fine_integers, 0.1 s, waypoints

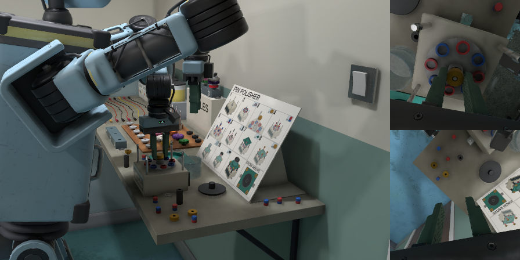R 340 -124 290, 0 0 -100, 50 87 0, 33. L 299 68 106, 1 1 -100, -100 -5 -1, 24. Base. Camera -45 -1129 529, 34 90 -27, 93 -36 1
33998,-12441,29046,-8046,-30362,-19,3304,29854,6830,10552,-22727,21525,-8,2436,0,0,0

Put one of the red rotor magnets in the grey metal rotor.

33945,-12375,29097,-8066,-30405,116,3304,29849,6841,10653,-24816,19003,-104,3436,-5,21,1
